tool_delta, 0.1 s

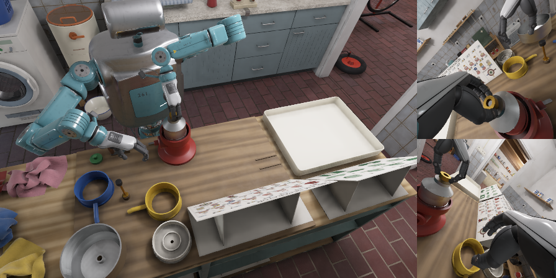R -232 712 469, 17 99 -1, 98 -17 -7, 58, tips 15 11 124, 24 83 125, 6 84 126. L -113 707 676, 0 100 0, -48 0 88, 26, tips 15 -26 124, 24 -68 125, 7 -66 125. Base. Camera 1767, 3 79 61, 100 -4 0

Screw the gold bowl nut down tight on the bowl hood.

R500500500500500500501t500500500i500500500m500500500 L500500500500500553485t500491498i500505499m500504499 B500500500
